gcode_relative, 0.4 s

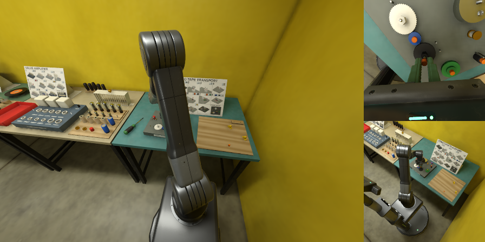R 488 180 942, 0 -1 -100, 88 -47 0, 12. Base. Head 8 43. Camera -88 13 1527, 72 10 -69, 14 -99 0

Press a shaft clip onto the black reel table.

G91 G1 X-0.5 Y1.2 Z-7.1 A0.0 B0.0 C0.0 S0.0
